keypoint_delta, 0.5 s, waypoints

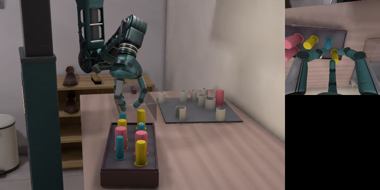R -44 362 1100, 4 100 2, 42 -3 91, 35, tips 0 -28 152, 22 13 152, -22 12 152. Base. Camera 1279, 0 29 96, 100 -1 0

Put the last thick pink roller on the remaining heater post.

R635503634521499483466499519t500495501i506503500m493504500 B500500500
